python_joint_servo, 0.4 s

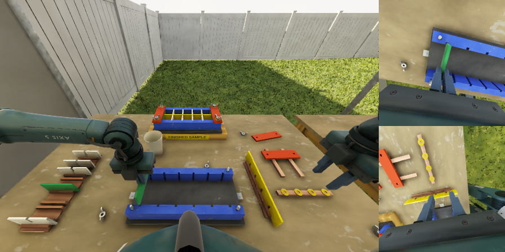R joints 133 93 -119 131 -83 101 -50, 298 -366 217, 1 0 -100, -100 0 -1, 36. L joints 102 47 -110 129 -91 76 80, 339 161 126, 0 1 -100, -1 -100 -1, 5. Torso joints 455. Base. Head 0 38. Camera 116 0 533, 79 0 -62, 0 -100 0
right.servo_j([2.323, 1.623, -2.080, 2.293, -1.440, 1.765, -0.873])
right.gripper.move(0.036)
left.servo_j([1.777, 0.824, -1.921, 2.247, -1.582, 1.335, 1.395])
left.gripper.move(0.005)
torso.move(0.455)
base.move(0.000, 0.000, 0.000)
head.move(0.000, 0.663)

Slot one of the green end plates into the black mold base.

left.servo_j([1.752, 0.825, -1.933, 2.239, -1.610, 1.313, 1.382])
left.gripper.move(0.000)
